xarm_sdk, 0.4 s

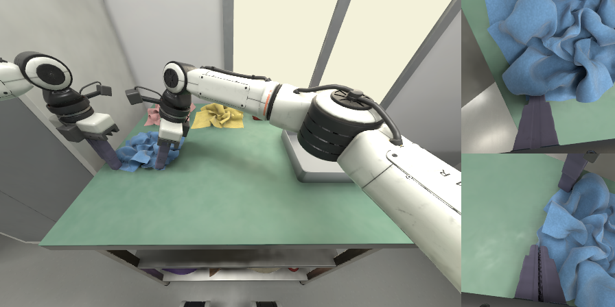R 473 213 17, -11 43 -90, 97 26 0, 2. L 472 350 13, 0 -1 -100, -21 -98 0, 0. Base. Head 0 43. Camera 152 0 356, 73 0 -68, 0 -100 0
right.set_servo_cartesian([473.1, 213.4, 17.3, 179.9, -26.3, 105.0])
right.set_gripper_position(13)
left.set_servo_cartesian([472.1, 350.0, 13.3, 179.7, -0.2, -12.2])
left.set_gripper_position(0)
base.move(0.0, 0.0, 0.0)
head.move(0.0, 42.9)

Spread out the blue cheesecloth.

right.set_servo_cartesian([470.2, 209.5, 29.4, 179.7, -25.2, 106.1])
right.set_gripper_position(20)
left.set_servo_cartesian([471.1, 349.9, 19.3, 180.2, -0.1, -12.2])
left.set_gripper_position(66)
